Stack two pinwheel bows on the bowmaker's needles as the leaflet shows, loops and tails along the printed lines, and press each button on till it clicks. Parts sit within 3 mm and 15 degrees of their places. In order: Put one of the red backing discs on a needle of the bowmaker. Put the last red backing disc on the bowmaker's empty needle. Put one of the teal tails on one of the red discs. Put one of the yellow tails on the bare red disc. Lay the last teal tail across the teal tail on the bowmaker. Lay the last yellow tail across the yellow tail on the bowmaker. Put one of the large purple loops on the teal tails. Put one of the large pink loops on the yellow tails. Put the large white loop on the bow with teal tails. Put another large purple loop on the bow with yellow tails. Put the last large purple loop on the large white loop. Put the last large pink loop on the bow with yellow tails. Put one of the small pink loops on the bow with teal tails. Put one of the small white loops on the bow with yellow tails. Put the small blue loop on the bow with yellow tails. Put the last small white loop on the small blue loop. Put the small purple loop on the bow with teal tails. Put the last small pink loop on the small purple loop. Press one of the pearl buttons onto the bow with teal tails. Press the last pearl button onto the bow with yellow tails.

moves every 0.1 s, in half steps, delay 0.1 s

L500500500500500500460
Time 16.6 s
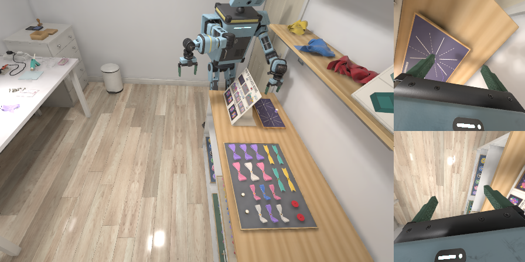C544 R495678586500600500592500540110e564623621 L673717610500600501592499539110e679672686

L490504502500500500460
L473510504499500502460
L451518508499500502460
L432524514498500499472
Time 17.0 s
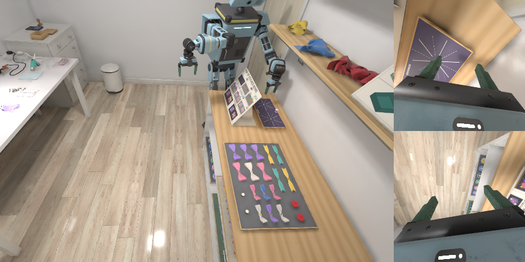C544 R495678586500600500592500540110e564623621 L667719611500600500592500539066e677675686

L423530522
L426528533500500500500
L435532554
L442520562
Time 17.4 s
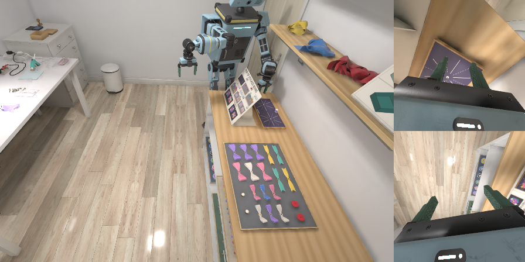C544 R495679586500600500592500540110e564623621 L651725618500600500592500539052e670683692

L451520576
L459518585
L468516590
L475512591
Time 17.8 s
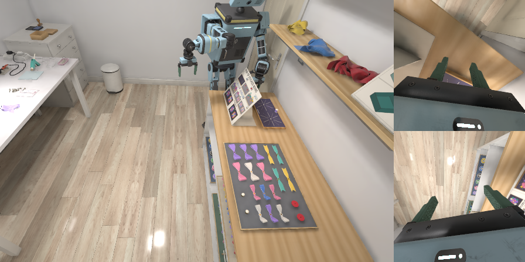C544 R495679586500600500592500540110e564623621 L642728636500600499592500539052e670695705

L472510583e505532559
L462508572e497524548
L448506563e483522536
L433504553e474516523
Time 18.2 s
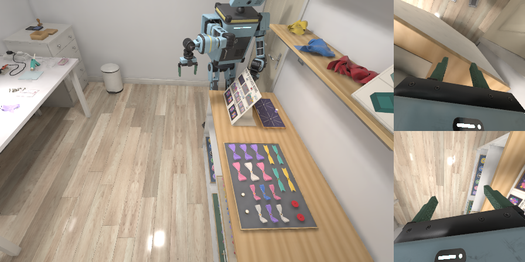C544 R495678586500600500592500540110e563623621 L635730651500600499592500539052e670699715

L419502541e472508506
L411498532e469500490
L414500522e465498481
L420498514e461498479
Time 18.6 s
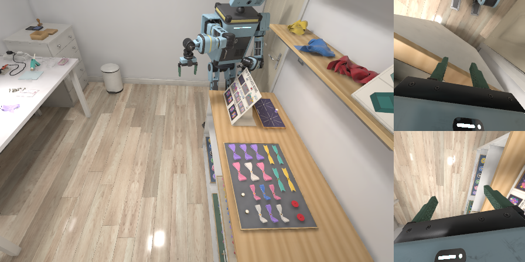C544 R495678586500600500592500540110e564623621 L615730660500600500592500539052e662702716

L437498507e465498486
L460498504e475498491
L481498501
L493500501
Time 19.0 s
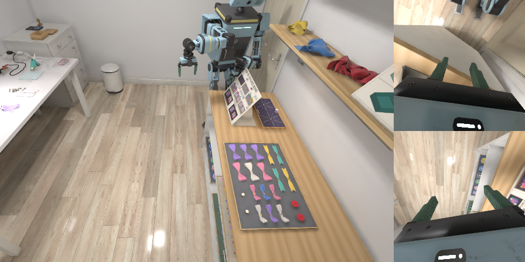C544 R495678586500600500592500540110e564623621 L606730662500600500592500539052e656701713

hold
hold
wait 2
B500497499
B500494499
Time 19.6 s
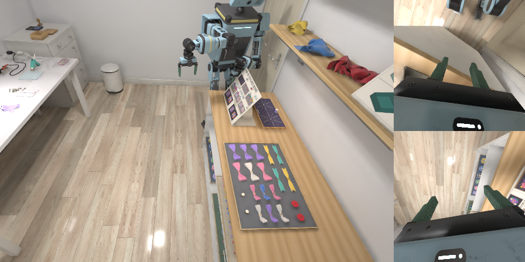C544 R495678586500600500592500540110e563623621 L605730661500600500592500539052e655701713

B499492498
B499490497
B499487497
B498485497
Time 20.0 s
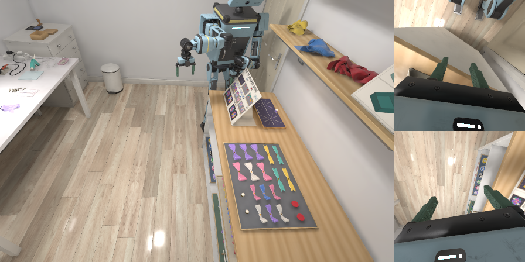C544 R490678585500600500592500539110e558623619 L600730660500600500592500538052e651701711

B498482496
B498480495
B498478494
B498476494
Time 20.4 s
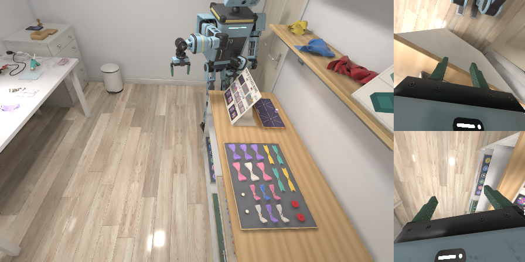C544 R481678584500600500593500538110e551623618 L592730658500600500593500537052e645701709

B498473493
B497471493
B497470493
B497469492
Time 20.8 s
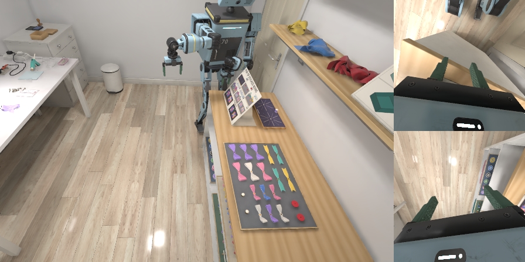C544 R466678583500600500593500536110e538623615 L579730654500600500594500535052e634701704

B497467492
B497465491
B496464491
B496463491
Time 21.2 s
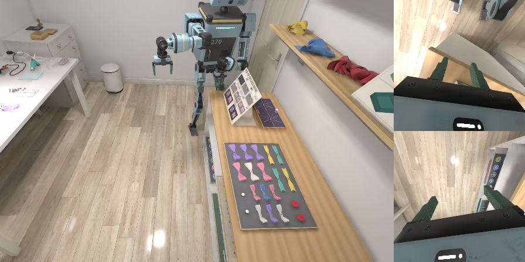C544 R448678581500600500594500534110e521623612 L563730650500600500595500532052e619701699

B496463491
B496462490
B496461490
L500500500 B496460491
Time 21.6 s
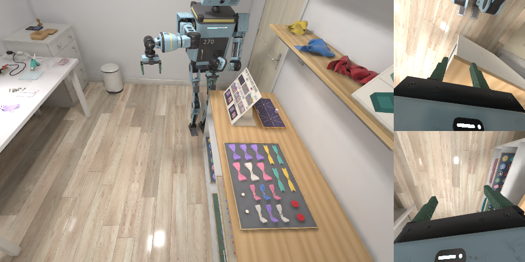C544 R426678581500600500595500530110e497623609 L543730645500600500596500529052e598701692

B496460491
B496460490
B497461490
B497461490
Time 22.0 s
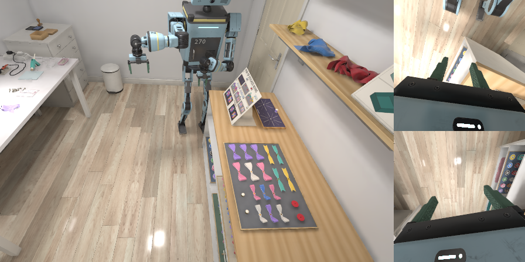C544 R404678581500600500596500528110e477623606 L523730642500600500596500527052e580701686

B496461490
B496462490
B496463491
B496463491
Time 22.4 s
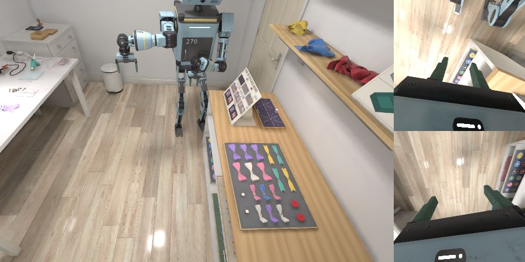C544 R386679581500600500597500525110e462623605 L507730639500600500597500524052e567701683

B497464491
B497466492
B497468492
B497469492
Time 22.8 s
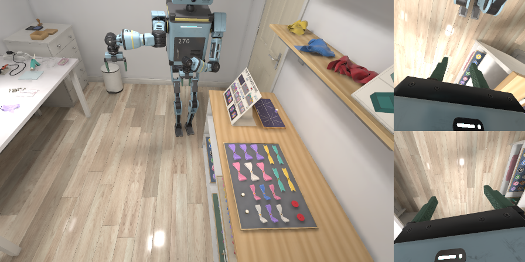C544 R367679582500600500597500523110e443623604 L490730636500600500598500521052e551701679

B497471493
B497472494
B498474494
B498476494
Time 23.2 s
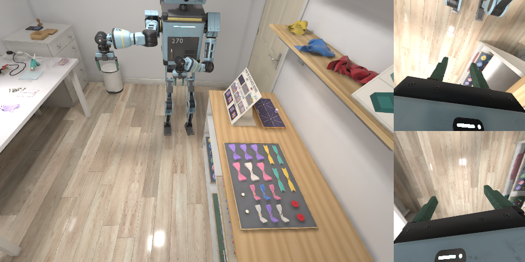C544 R351679583500600500598500520110e425623603 L474730635500600500598500519052e534701675

B498479494
B498481495
B498483496
B499485497
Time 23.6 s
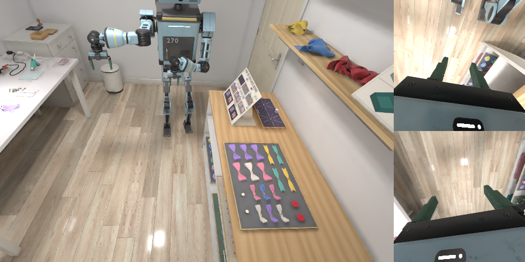C544 R341678584500600500598500519110e417623603 L465730634500600500598500518052e527701674

B499488497
B499491497
B499493498
B500495499
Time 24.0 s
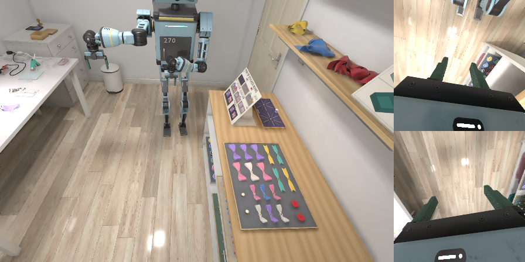C544 R335678585500600500598500518110e409623603 L459730634500600500599500517052e520701672

hold
B503500500
B508500500
B515500499
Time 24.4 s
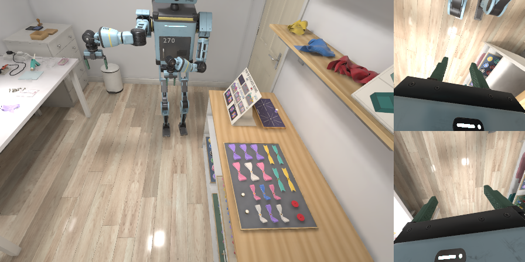C544 R334678584500600500598500518110e409623603 L459730633500600500599500517052e520701672

B521499499
B528499499
B534499499
B539499499
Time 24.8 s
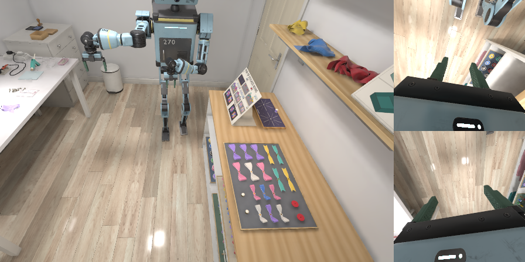C544 R336678572500600500598500518110e410623590 L460730621500600500599500516052e522701659

B544499499
B549498498
B554498498
B559498498
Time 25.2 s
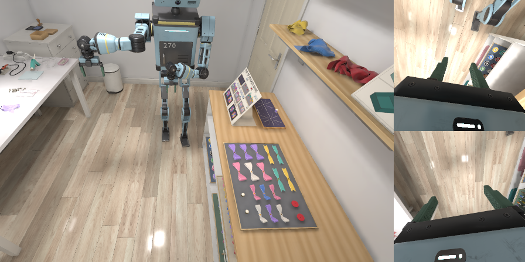C544 R338678555500600500599500517110e412623576 L463730603500600500599500516052e524701644

B562498498
B565498498
B567499498
B569498498
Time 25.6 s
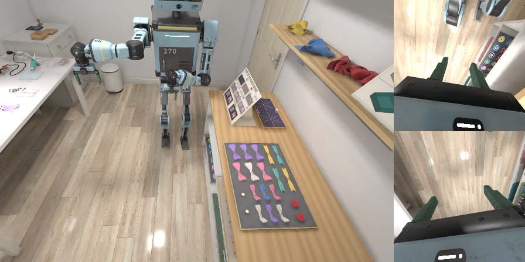C544 R341678524500600500599500517110e416623542 L467730571500600500599500515052e528701609

B571498498
B572498498
B572498498
B572498498
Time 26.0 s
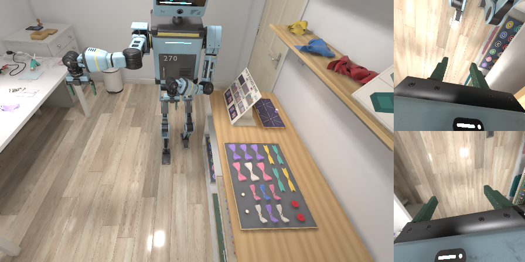C544 R345679494500600500599500516110e420623511 L470730540500600500599500515052e532701578

B572498498
B570498497
B568498497
B565498498
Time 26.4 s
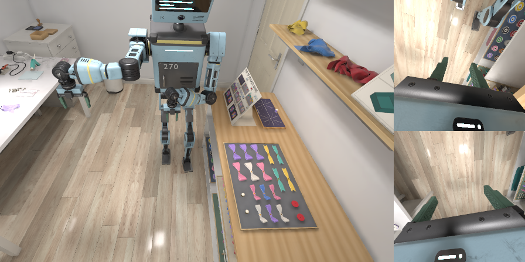C544 R348679464500600500599500515110e423623481 L474730509500600500599500514052e536701547

B562498498
B559498498
B555498499
B550499499
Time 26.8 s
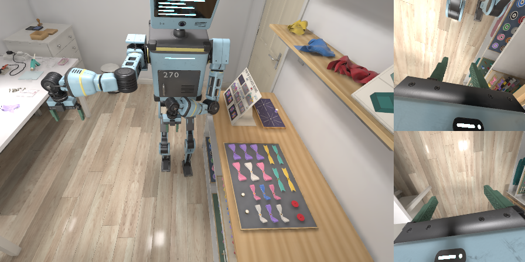C544 R350679438500600500599500515110e425623455 L476730483500600500599500514052e539701520

B545499498
B540499498
B534499499
B528499500
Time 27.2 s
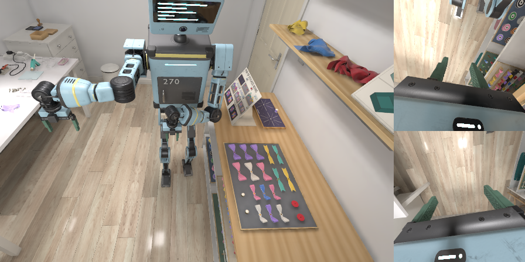C544 R352679421500600500599500514110e427623437 L478730465500600500599500513052e541701502

B522499500
B516499499
B510500499
hold
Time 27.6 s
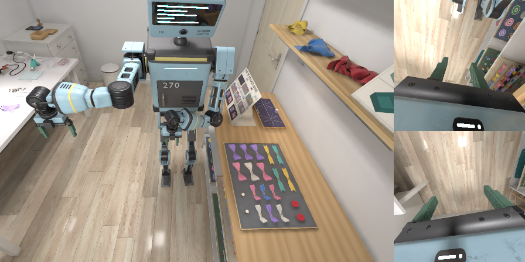C544 R352679414500600500599500514110e428623430 L479730458500600500599500513052e541701495

B501500500
B501500500
B502500500
B504500500
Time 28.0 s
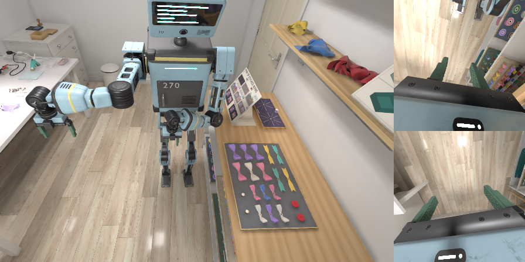C544 R352678414500600500599500514110e428623429 L479730458500600500599500513052e541701494

B505500500
B505500500
B506500500
B507500500
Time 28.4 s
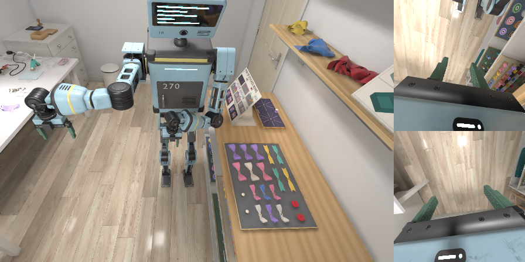C544 R353678412500600500599500514110e428623427 L479730455500600500599500513052e542701492

B508499500
B508499500
B508500499
B509500499
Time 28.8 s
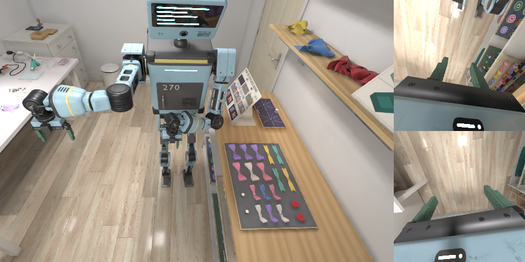C544 R353679408500600500599500514110e428623424 L479730452500600500599500513052e542701489

B510500500
B510500500
B510500500
B510499500
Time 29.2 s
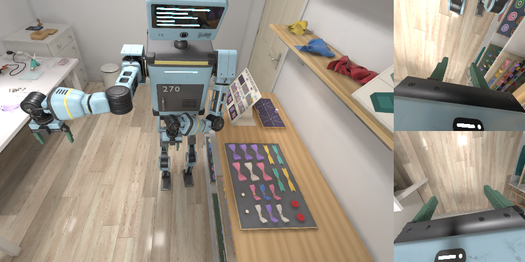C544 R353679404500600500599500514110e429623420 L480730448500600500599500513052e542701485

B511499500
B511500499
B511500499
B510500500
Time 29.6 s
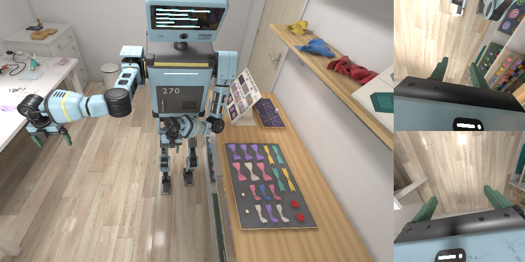C544 R354679399500600500599500514110e429623415 L480730443500600500599500513052e543701479

B510500500
B510500500
B510499499
B509499499
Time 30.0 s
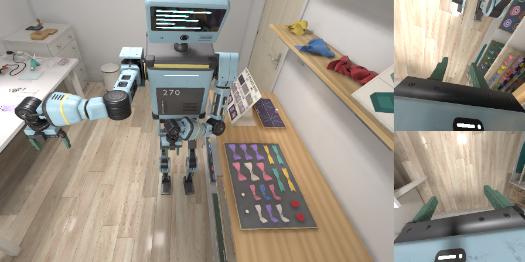C544 R354678396500600500599500514110e429623411 L481730439500600500599500513052e543701476

B509500500
B508500500
B508500500
B507500500
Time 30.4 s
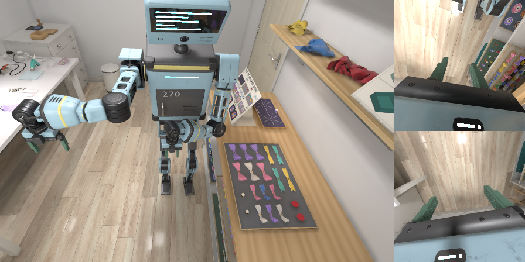C544 R355678391500600500599500514110e430623407 L481730435500600500599500512052e544701471

B506500500
B505500500
B505500500
B504500500
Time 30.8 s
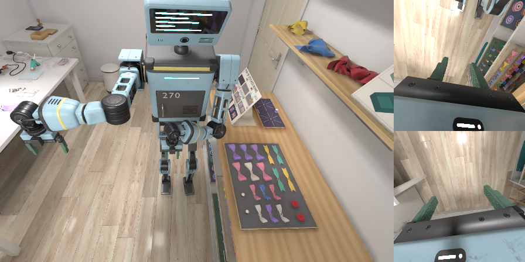C544 R355678389500600500599500514110e430623405 L481730433500600500599500512052e544701469

B503500499
hold
B501500500
hold
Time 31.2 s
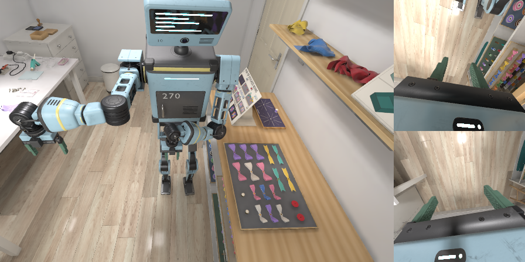C544 R355678388500600500599500513110e430623404 L481730432500600500599500512052e544701468

hold
hold
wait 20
B499500500
B498500500
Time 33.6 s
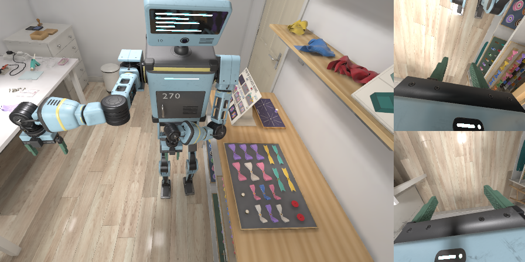C544 R355678388500600500599500513110e430623404 L481730431500600500599500512052e544701468

B500500500
hold
hold
hold
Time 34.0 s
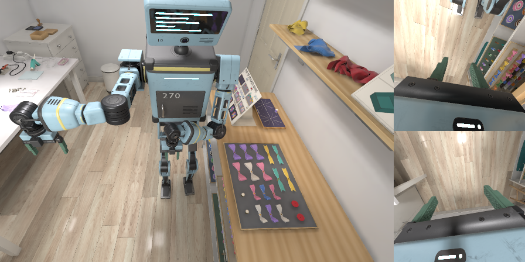C544 R355678388500600500599500513110e430623404 L481730432500600500599500512052e544701468

hold
hold
hold
hold
